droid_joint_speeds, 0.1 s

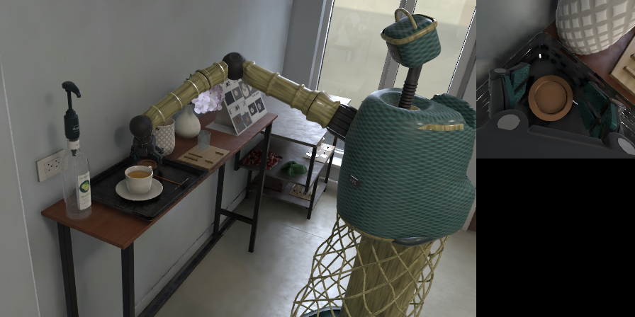R joints 118 55 39 84 88 91 141, 734 -643 1038, -27 -47 -84, -88 48 1, 92. Torso joints 747. Base. Camera 1236 905 1878, -47 -76 -45, -87 48 10

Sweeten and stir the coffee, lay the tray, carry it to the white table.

[0.33, 0.16, -0.04, 0.33, -0.07, 0.18, -0.03, 0.18, -0.001, 0.000, 0.000, 0.00]
